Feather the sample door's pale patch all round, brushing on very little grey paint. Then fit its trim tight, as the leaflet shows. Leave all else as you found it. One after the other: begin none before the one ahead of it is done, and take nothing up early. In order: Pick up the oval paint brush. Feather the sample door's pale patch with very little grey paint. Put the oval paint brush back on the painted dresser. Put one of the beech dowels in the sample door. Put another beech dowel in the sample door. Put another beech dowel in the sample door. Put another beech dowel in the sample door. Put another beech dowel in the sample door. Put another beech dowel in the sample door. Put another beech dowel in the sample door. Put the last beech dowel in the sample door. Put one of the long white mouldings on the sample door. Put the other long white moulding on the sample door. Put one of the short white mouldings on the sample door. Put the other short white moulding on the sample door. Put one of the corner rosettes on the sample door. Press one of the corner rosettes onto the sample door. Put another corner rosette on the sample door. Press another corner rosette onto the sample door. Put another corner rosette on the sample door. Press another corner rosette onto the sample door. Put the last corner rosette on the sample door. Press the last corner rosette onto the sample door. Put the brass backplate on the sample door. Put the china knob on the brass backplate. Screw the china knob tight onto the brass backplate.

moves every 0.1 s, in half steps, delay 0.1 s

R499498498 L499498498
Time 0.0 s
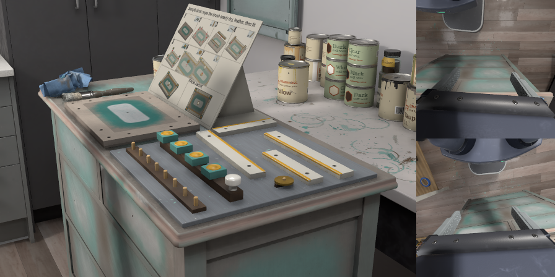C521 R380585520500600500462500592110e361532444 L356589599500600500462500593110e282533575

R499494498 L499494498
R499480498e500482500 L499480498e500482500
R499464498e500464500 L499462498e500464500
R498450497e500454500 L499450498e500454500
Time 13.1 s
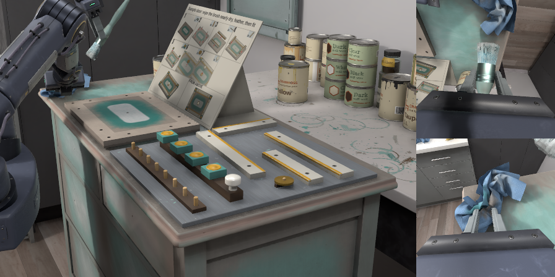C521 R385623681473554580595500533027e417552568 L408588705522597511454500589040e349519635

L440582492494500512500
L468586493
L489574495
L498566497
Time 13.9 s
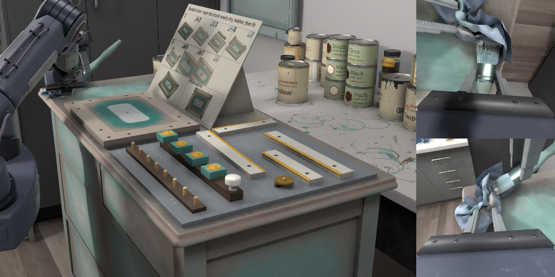C521 R385623681473554580595500533026e417552568 L398613708517598508454500589040e354521641

L479498454
L513496443
L551498465
L555500512
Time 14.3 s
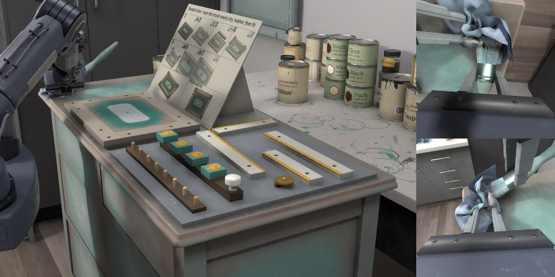C521 R385623681473554580595500533027e417552568 L400613699517598509454500589040e351519637

L531498549
L483498552
L447498529
L444496481
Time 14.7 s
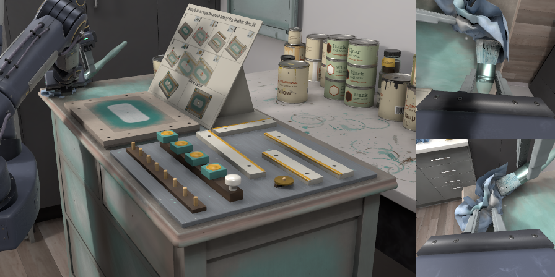C521 R385623681473554580595500533027e417552568 L399613708517598508454500589040e354521641

L466496446
L513498443
L551500468
L555500515
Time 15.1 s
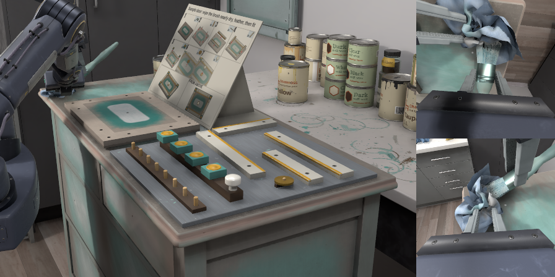C521 R385623681473554580595500533027e417552568 L400613699517598509454500589040e351519637

L531498549
L482498550
L447498529
L444496481
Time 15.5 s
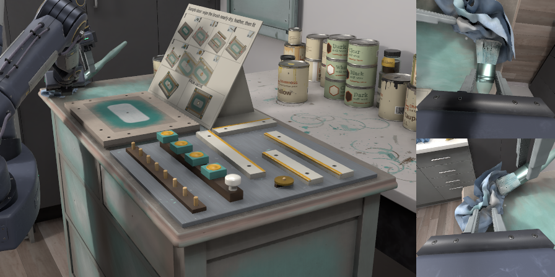C521 R385623681473554580595500533027e417552568 L399613708517598508454500589040e354521641

L467498445
L515498445
L549498462
L546500482
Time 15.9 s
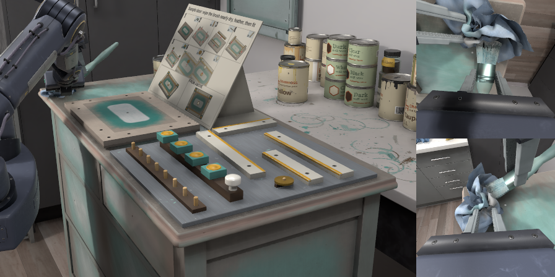C521 R385623681473554580595500533027e417552568 L400613699517598509454500589040e351519637

hold
hold
hold
L466496507
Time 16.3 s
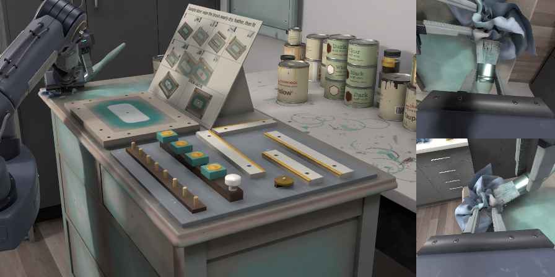C521 R385623681473554580595500533027e417552568 L403613699517598509454500589040e351520637

L442498522
L461498545
L504498556
L544500530
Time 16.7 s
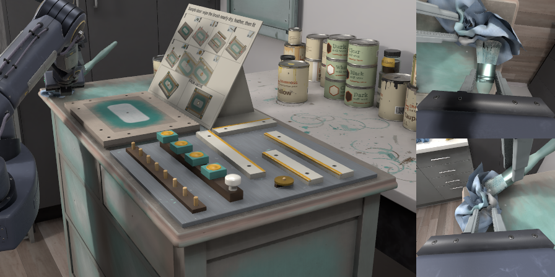C521 R385623681473554580595500533027e417552568 L397613707517598508454501589040e353521640

L559498492
L535496453
L493498436
L453498462
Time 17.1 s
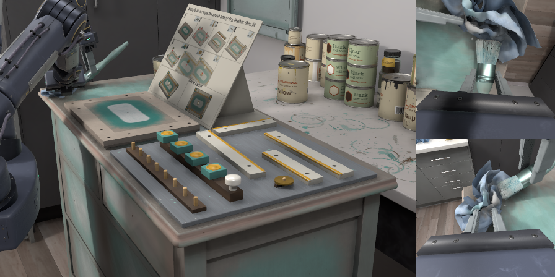C521 R385623681473554580595500533027e417552568 L403613701517598509454500589040e352520638

L441498503
L466498542
L505500558
L542500531
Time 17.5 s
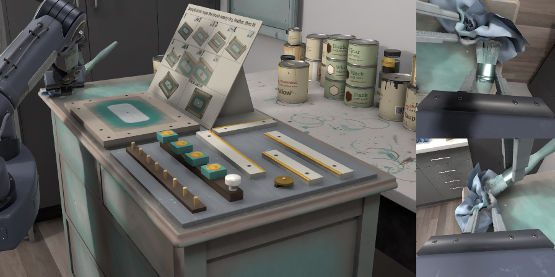C521 R385623681473554580595500533027e417552568 L397613707517598508454501589040e353521640

L559498492
L533496454
L492496437
L453496462
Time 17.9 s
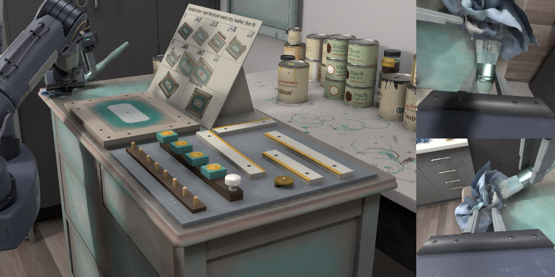C521 R385623681473554580595500533027e417552568 L403613701517598509454500589040e352520638

L441498503
L466500542
L507500557
L542500531
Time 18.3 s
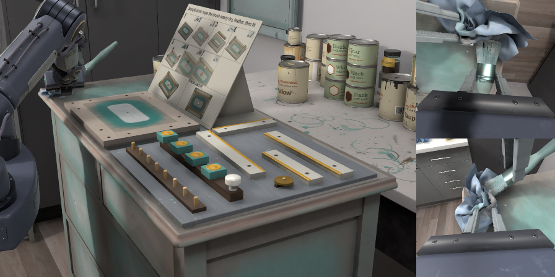C521 R385623681473554580595500533027e417552568 L397613707517598508454501589040e353521640

L557498493
L533496454
L498496435
L486496451
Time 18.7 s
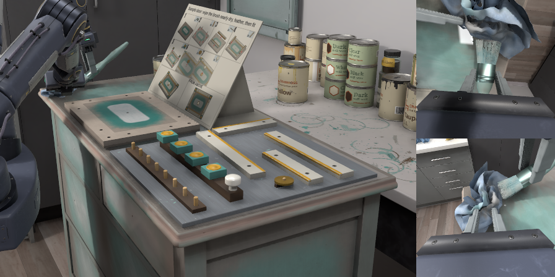C521 R385623681473554580595500533027e417552568 L403613701517598509454500589040e353520638

L493498480
hold
L499500498
hold
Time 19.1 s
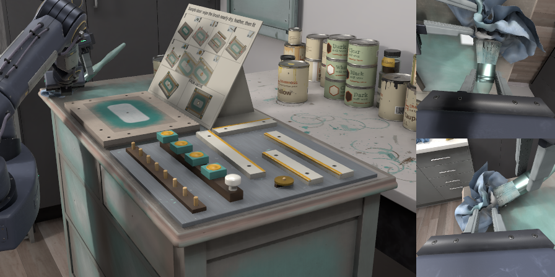C521 R385623681473554580595500533027e417552568 L403613699517598509454500589040e352519637

hold
hold
hold
R507502490 L499484498
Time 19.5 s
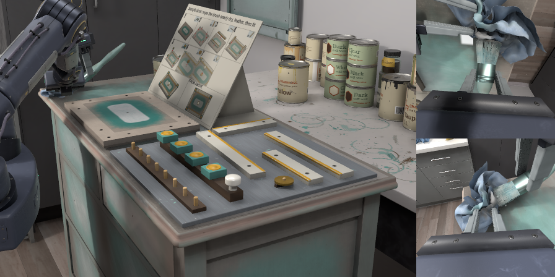C521 R385623681473554580595500533027e417552568 L403613699517598509454500589040e351519637

R518502484 L499470498
R525502480 L500464497
R526500478 L499464496
R519480479 L498458497
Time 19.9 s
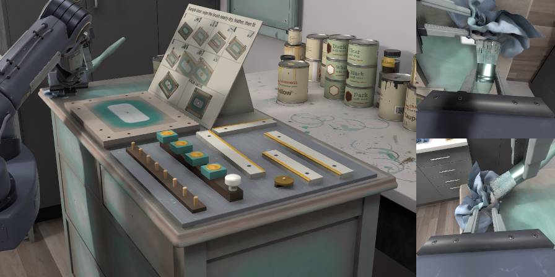C521 R390623678473554580595500533027e421552565 L403607699517598509454500589040e350519635

R511456475 L501452494
R506432461 L510446476
R508424443 L523446454
R514424423 L538462430
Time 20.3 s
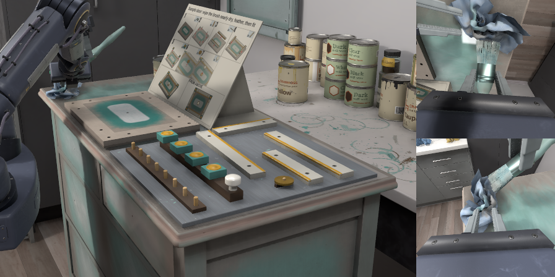C521 R392611670473554579595500533027e421541555 L405597694517598509454500589040e346518631

R513432409 L550486415
R512444400493492497500e500444408 L554498407
R509452397486486495500e490448411 L554500407
R510456394483482493500e482452414 L552500408
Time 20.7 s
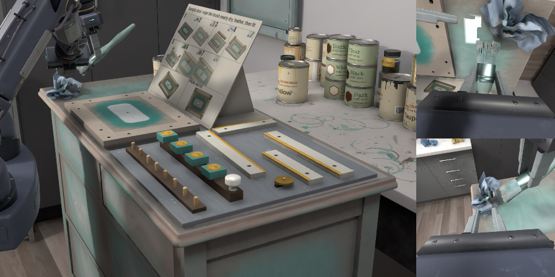C521 R395598650470558576593499537027e421529536 L416595676517598509454500589040e343517629

R509460393480480492500e477458418 L552500408
R512460393479478491500e474466420 L552500408
R512460393480478490500 L552502408
R513460392480478490500 L551506406
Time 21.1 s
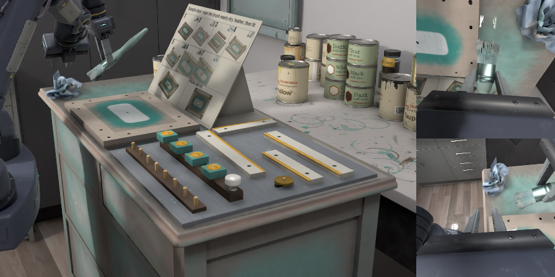C521 R398590628464570562586499550027e416521518 L428596657517598509454500589040e345518631

R518462391482478488500 L549512408
R525464388482478488500 L545526416
R532468391481478487500 L536536427
R540472395482478486500 L526536444
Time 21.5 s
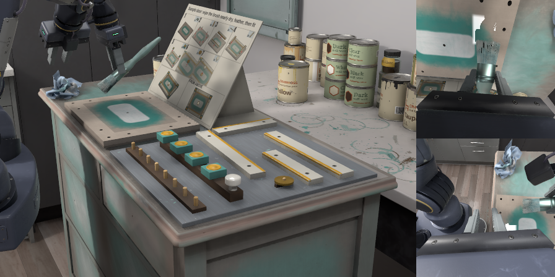C521 R404582606463580547578500563027e409518503 L438601640517598509454500589040e354518634

R546476393482478486500 L518532457
R553480395482478486500 L512526469
R555482399484478485500 L510524473
R558484399484478485500 L517514463e530506511
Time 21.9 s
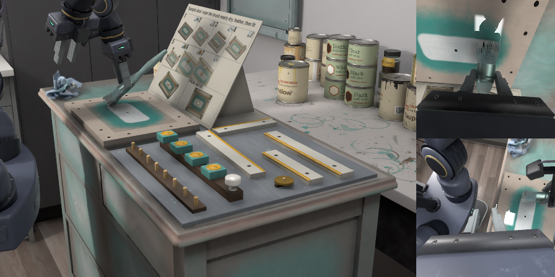C521 R415578584466588532567499574027e404517493 L441607632517598509454500589040e360519635

R559484401485478483500 L526504447
R561484399485478483500 L529500437
R561482397485478483500 L531500433
R563482396486478481500 L529498435
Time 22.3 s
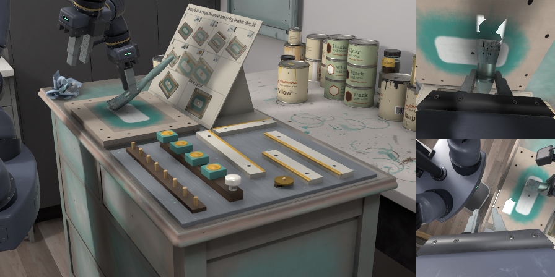C521 R427575563473594519555500583027e400517487 L448608620517598509454500589040e369520636

R562482398488478479500 L528498440
R563482400489478481500 L516500461
R562482401489478481500
R556484413489478481500
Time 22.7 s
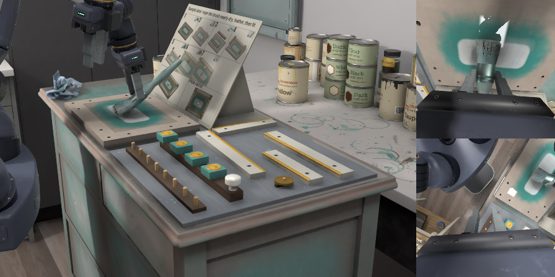C521 R441571543484598508542499591027e395517483 L452608612517598509454500589040e375521635

R548486426489478478500
R536490447492478479500 L498498501
R523492464493480480500
R512496482493488487500
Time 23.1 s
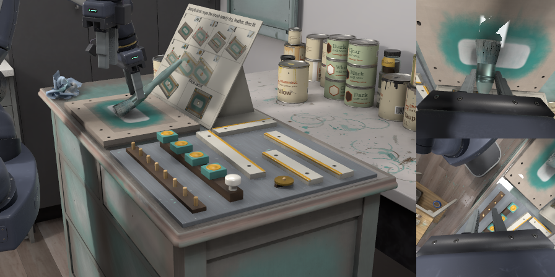C521 R449569531497600501527499596027e391517480 L452608612517598509454500589040e375521635

hold
hold
hold
R497498500
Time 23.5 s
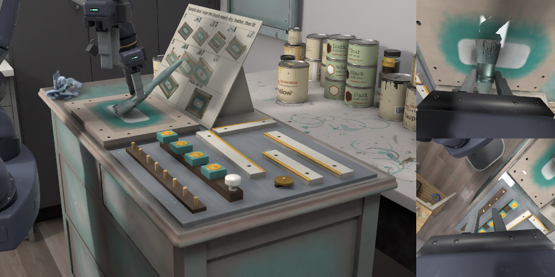C521 R450569530500600500525500597027e390517480 L452608612517598509454500589040e375521635

hold
L498500501
hold
L497500502
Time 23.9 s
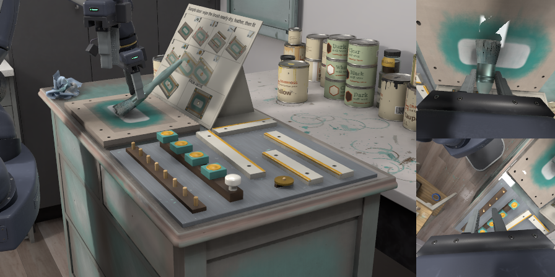C521 R450569530500600500525500597027e390517480 L452608612517598509454500589040e375521635

hold
hold
hold
L507498473
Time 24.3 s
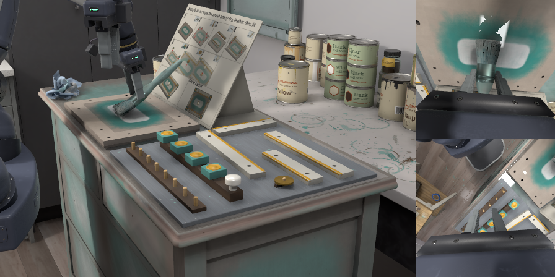C521 R450569530500600500525500597027e390517480 L452608613517598509454500589040e374521635

L517498446
L524500431
L525500435
L522498455
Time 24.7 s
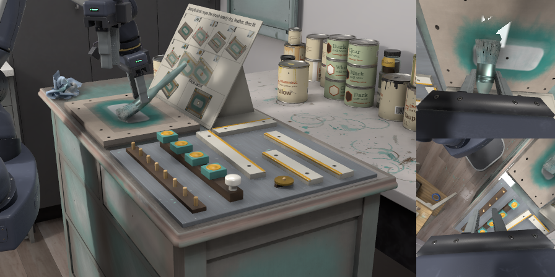C521 R450569530500600500525500597027e390517480 L456608601516598509454499589040e383523631

L521498475
L525500497
L530500508
L534500513
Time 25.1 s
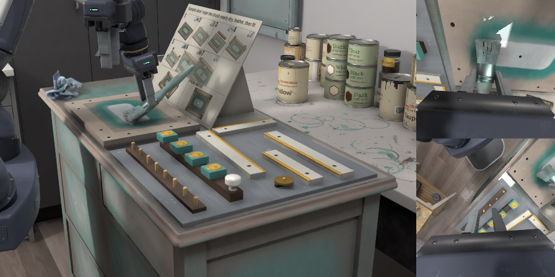C521 R450569530500600500525500597027e390517480 L462608598517598509454500589040e388524630

L535498514
L536498516
L537498517
L527500527
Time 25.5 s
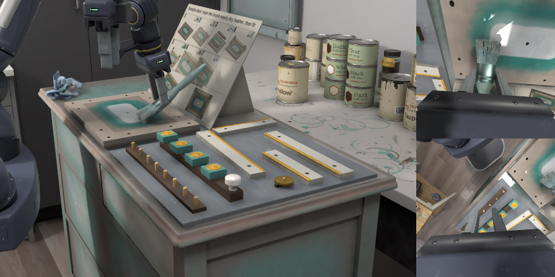C521 R450569530500600500525500597027e390517480 L470608601517598509454500589040e393527630

L513498542
L494498554
L477498561
L467498563
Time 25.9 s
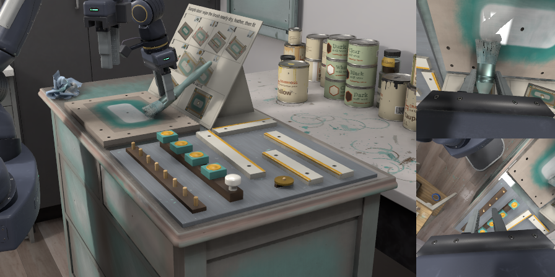C521 R450569530500600500525500597027e390517480 L470608612517598509454500589040e390527633

L467498563e459494529
L467500563
L468500562
L467498563
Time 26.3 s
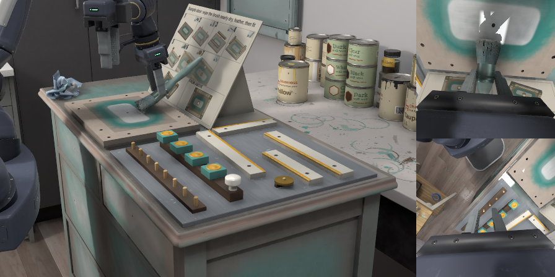C521 R450569530500600500525500597027e390517480 L463608625517598509454500589040e381525639

L466498562
L466500562
L466500559
L460498546
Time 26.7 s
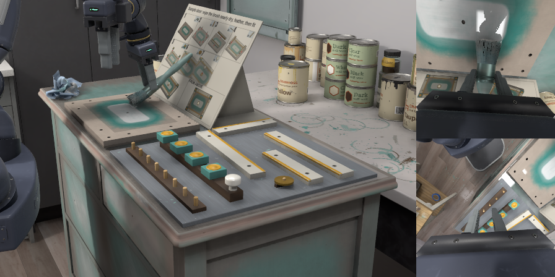C521 R450569530500600500525500597027e390517480 L456608638517598508454500589040e373524641

L451498528
L452498505
L456500487
L463500480
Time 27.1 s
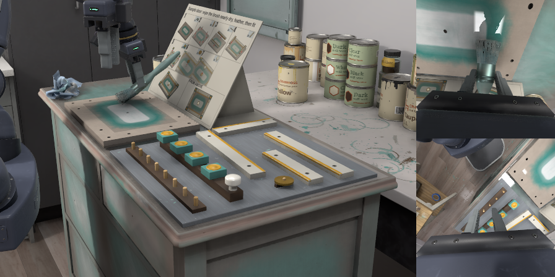C521 R450569530500600500525500597027e390517480 L447608641517598509454500589040e364521639

L465500479
L462498478
L462498478
L471498467
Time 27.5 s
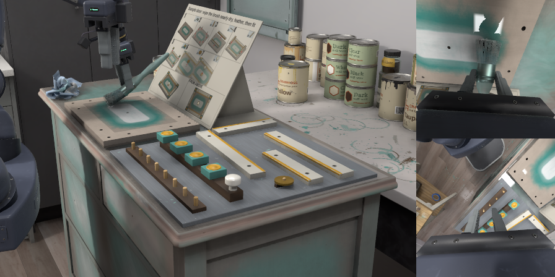C521 R450569530500600500525500597027e390517480 L440608636517598509454500589040e358519637

L482500458
L493500470
hold
hold
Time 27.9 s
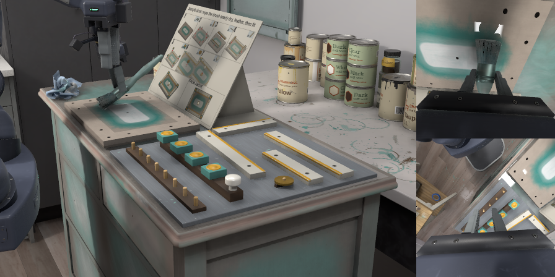C521 R450569530500600500525500597027e390517480 L438608631517598509454500589040e357519636

hold
L511498512
L522498524
L526500526
